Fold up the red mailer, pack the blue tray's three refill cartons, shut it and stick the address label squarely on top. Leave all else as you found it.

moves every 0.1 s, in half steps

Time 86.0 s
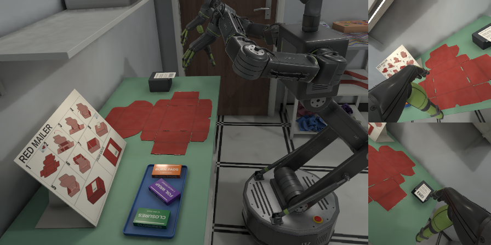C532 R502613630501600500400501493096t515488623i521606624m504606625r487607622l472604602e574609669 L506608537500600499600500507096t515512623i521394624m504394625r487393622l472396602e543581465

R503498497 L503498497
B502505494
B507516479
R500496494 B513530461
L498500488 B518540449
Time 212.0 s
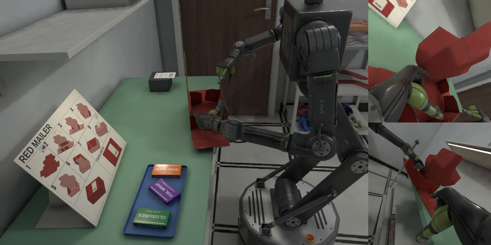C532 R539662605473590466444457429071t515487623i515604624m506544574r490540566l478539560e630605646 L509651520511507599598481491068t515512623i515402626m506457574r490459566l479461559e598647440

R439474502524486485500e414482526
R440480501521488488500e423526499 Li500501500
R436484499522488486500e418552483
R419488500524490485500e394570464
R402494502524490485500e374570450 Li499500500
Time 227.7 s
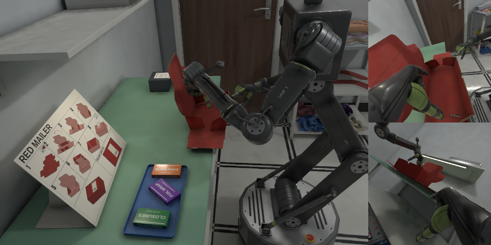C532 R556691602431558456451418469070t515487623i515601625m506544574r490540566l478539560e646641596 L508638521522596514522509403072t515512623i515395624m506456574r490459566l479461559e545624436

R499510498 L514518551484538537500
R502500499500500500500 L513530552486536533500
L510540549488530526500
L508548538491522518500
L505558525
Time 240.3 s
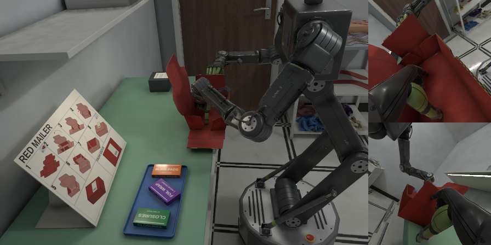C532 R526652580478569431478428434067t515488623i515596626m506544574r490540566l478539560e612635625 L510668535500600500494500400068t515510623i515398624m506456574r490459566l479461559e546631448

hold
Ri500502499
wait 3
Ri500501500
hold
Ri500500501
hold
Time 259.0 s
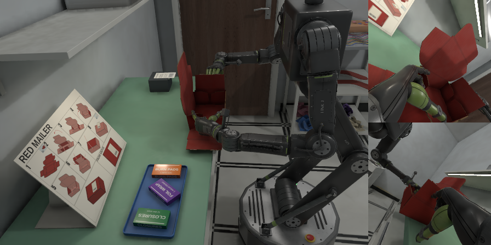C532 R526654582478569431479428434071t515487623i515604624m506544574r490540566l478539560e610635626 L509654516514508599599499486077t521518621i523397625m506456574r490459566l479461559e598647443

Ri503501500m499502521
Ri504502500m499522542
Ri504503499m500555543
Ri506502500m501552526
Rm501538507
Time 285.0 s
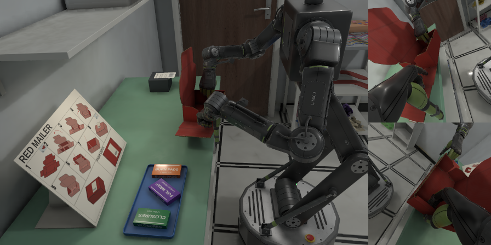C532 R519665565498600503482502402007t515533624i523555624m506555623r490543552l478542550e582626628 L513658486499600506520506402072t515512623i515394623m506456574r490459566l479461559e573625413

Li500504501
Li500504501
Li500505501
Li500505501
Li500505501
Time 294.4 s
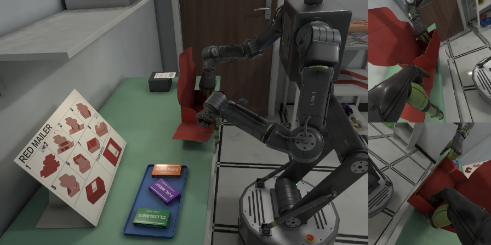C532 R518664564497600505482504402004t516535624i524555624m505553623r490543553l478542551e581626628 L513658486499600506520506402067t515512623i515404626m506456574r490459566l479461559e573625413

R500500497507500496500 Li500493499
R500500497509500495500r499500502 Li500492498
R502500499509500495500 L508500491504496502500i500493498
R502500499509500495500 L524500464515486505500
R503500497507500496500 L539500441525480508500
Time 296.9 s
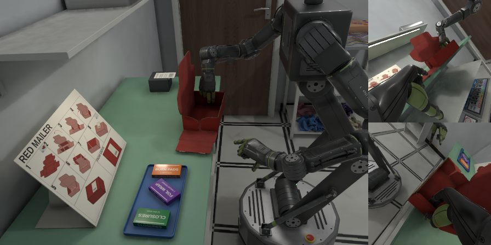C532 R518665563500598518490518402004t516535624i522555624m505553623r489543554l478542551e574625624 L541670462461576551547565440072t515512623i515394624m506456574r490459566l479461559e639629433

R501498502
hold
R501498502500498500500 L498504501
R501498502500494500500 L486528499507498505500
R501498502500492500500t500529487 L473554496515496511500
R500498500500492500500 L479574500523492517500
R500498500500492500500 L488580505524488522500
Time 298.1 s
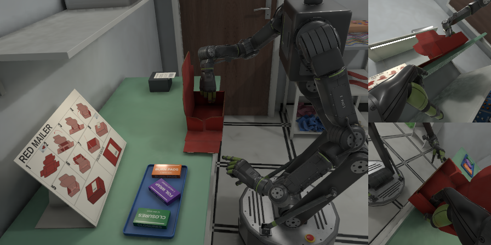C532 R518665564498598517500517402004t516535624i522555624m505553623r489543554l478542551e573624624 L527692467444557561539582459072t515512623i515394624m506456574r490459566l479461559e619644445

L479500510
L491498505
hold
hold
Rt499529487i498485493
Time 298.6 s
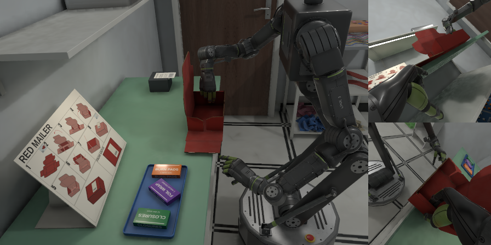C532 R518664564498598517501517402004t516535624i522555624m505553623r489543554l478542551e573624624 L525692468444557560540582459072t515512623i515394624m506456574r490459566l479461559e618645445

hold
hold
hold
hold
hold
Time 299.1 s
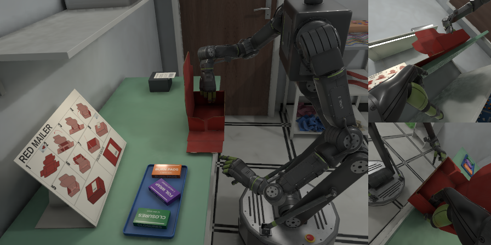C532 R518664564498598517501518402004t516535624i523555624m505553623r489543554l478542551e573624624 L525692468444557560540582459072t515512623i515394624m506456574r490459566l479461559e618645445

Rt499516495i498493497m500496498r500500501
R498496501t501500500i500499500m500499500r500500501
Rt500498500i500502500m500502500r500500501
R500494500t500497499i501504500m500504500r499500500
R502492499t499491499i501512500m500512501r500499502l500499501
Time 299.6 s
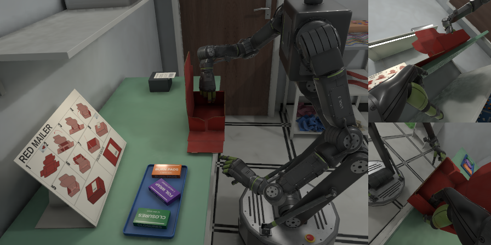C532 R518664564498598517501517402011t516531624i524558624m505556623r489543555l478542551e573624624 L525692468444557560540582459072t515512623i515394624m506456574r490459566l479461559e618645445

R502488499t499480499i500519501m500522502r500498506l500498504
R503484500t499484500i500518501m501520502r501499504l500499503
R501476502t500491500r500499506l501499506
R501466502i500505500m501505500r500499505
R501456502500502500500r500499505
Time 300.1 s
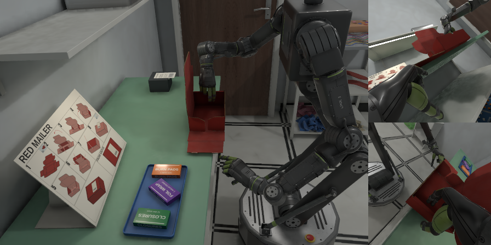C532 R518659564498598517501517401049t515514624i524578625m506578625r490541563l478539558e571622625 L525692468444557560540582459072t515512623i515394624m506456574r490459566l479461559e618645445

R500452500492512499500t500501500r500500502
R499454496483524499500r500500502l501500501
R496460480479526500500
R488470458479522500500
R481494435484514500500
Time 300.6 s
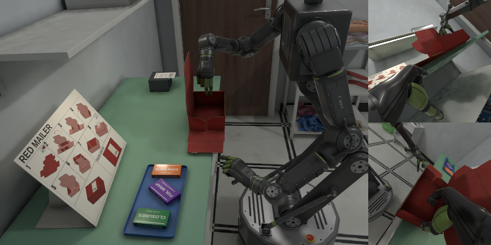C532 R516648557500600502482502402049t515515624i524579625m506579625r490540566l479539560e572622625 L525692469444557560539582459072t515512623i515394624m506456574r490459566l479461559e618645445

R478522424493506501500
R485558442498502501500
R493584470
R498582491
R500566500498500501500
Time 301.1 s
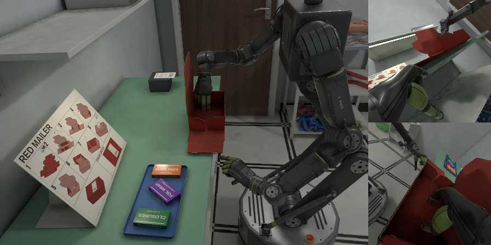C532 R513665546500600500480500402049t515515624i524579625m506579625r490540566l479539560e571629616 L525692468444557560540582459072t515512623i515394624m506456574r490459566l479461559e618645445

R503546503
R504530502
R501514502
hold
hold
hold
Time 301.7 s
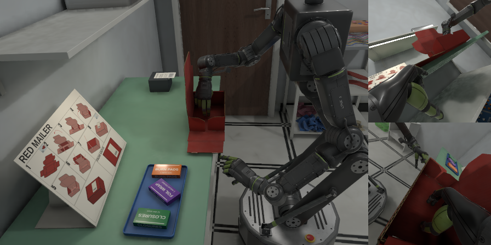C532 R513669546500600500480500402050t515513624i524578625m506579625r490540566l479539560e573631615 L525692468444557560539582459072t515512623i515394624m506456574r490459566l479461559e618645445

Rt499501501i500502501
R503512503
hold
Rt499501500
Ri500503500
R503512503t499502500
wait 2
Ri500503500 L503474503
L504450507500498500500
L504438507
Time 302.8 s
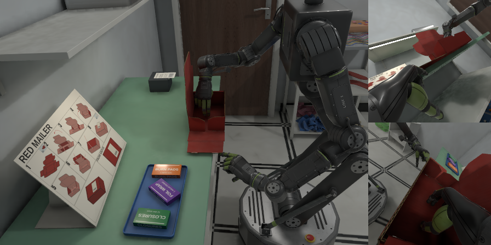C532 R513669546500600500480500402050t515514624i523579625m506579625r490540566l479539560e573631615 L525687469444557560540582459072t515512623i515394624m506456574r490459566l479461559e621644445

Ri501503500 L502440506
Ri501503500 L500440503500502500500
L497440505500506500500e516484476
L496440511500510500500e507484468
L494442518500514500500e499486464
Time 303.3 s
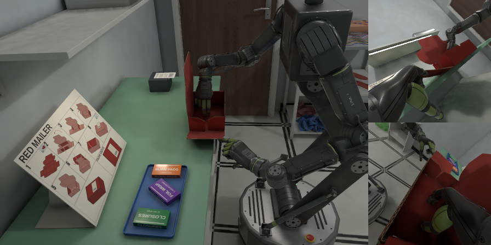C532 R513669546500600500480500402050t515514625i524580625m506579625r490540566l479539560e573631615 L526671471447558562539582457071t515512623i515396624m506456574r490459566l479461559e627639440

L491444523499520498500
L486446527496526498500i500498499
L479452528495530497500i500497499
L475458529493534495500
L471464530492534496500
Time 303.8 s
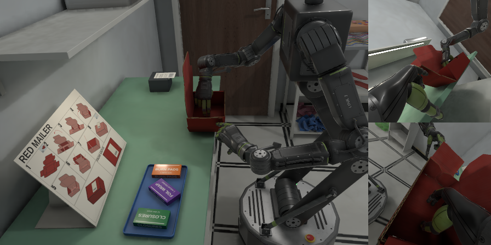C532 R513669546500600500480500402050t515514625i524580625m506579625r490540566l479539560e573631615 L523658478465562570528578445071t515512623i515395624m506456574r490459566l479461559e616637427

Ri500501501 L466468531492534496500i500497499
L466472537492534496500
L467474541493534498500i500498499
L465476545494534500500
L467482544494532500500
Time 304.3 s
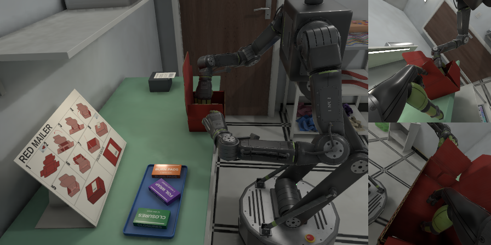C532 R513669546500600500480500402050t515514625i524579626m506579625r490540566l479539560e573631615 L515651488489568573510574433072t515512623i515394623m506456574r490459566l479461559e591636421

Ri499502500 L479490528496520501500
L492494512
Rt499503499 L500498503500500500500i500500499
R503510503 L501498502i500501500
Ri500501500
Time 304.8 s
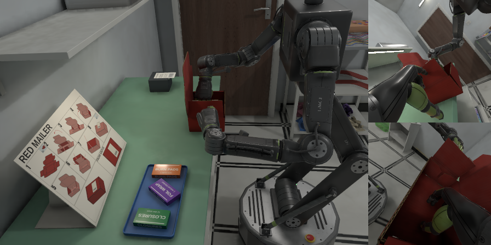C532 R513669546500600500481500402050t515514624i523580626m506579625r490540566l479539560e573631615 L512650491496569572504572431072t515512623i515394623m506456574r490459566l479461559e584636422

Li500503501
R503510503 Li500505502
R503512503i500501500 L501500504i500506502
Rt499502501 Li501506502
Li501505501
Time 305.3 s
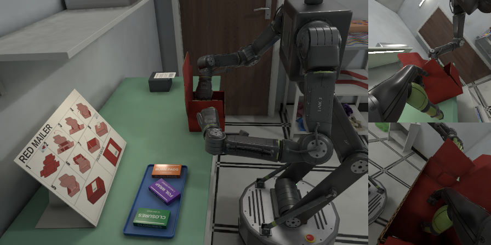C532 R513669546500600499480499402050t515514624i524580625m506579625r490540566l479539560e573631615 L512650492496569572504573431069t515512623i515399625m506456574r490459566l479461559e584636422

hold
Li500502501
R503512503 Li500501501
Ri499500500 Li500502500
Rt500501500i499500500 Li500501500
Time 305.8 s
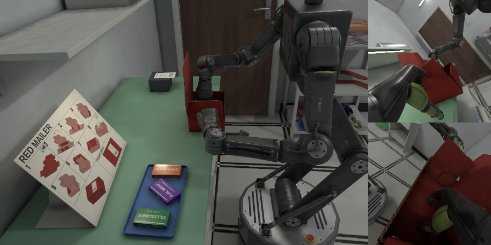C532 R513669546500600500480500402049t515515625i524580625m506579625r490540566l479539560e572631615 L512650492496569572504573431067t515512623i516405626m506456574r490459566l479461559e584636422

Ri500499500 Li500499500
Ri501500500
hold
Li500498499
Li500497499
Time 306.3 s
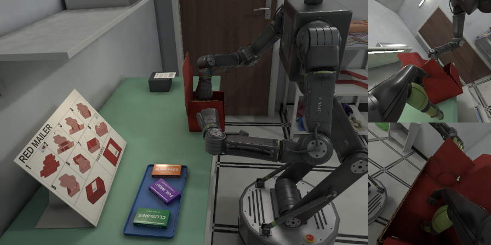C532 R513669546500600500480500402050t515514624i524580625m506579625r490540566l479539560e572631615 L512650492496569572504573431067t515512623i516405626m506456574r490459566l479461559e584636422

Rt499501500 Li500496499
Ri500499500
Li499497499
Ri499499500
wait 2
Li500493498
Ri500499501 Li501493498m500500502
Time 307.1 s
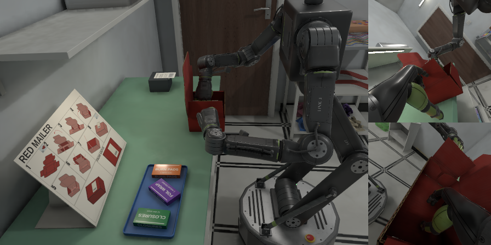C532 R513669546500600500480500402050t515514624i523579625m506579625r490540566l479539560e573631615 L512650491496569572504573431070t515512623i515399624m506456574r490459566l479461559e584636422

Li502494499m499498516
Rt499502500 Li506499501m499482538
Li505499500m500451545
Li504499500m501443531
Li502498499m501462510
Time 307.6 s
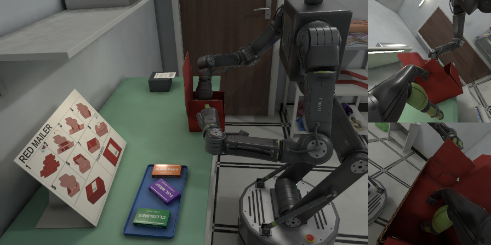C532 R513669546500600499480499402050t515514624i524579626m506579625r490540566l479539560e573631615 L512650492496569572504573431096t515512623i521397625m506405626r490459566l479461559e584636422

Li503497499m501481500
Ri500500499 Li504497499
Li504496499m500496500
Li503495498
R503510503
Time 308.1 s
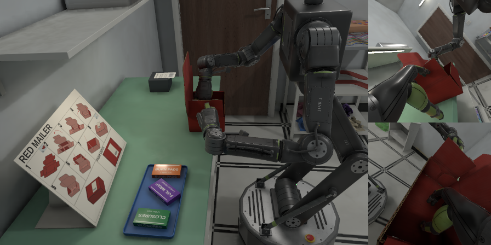C532 R513669546500600500480500402050t515514624i524579625m506579625r490540566l479539560e573631615 L512650491496569572504573431096t515512623i525394624m506393625r490459566l479461559e584636422

hold
hold
Ri500500501m500501501 Li499499500
hold
hold
L489488509500502500500t500496501i499503501m500503500
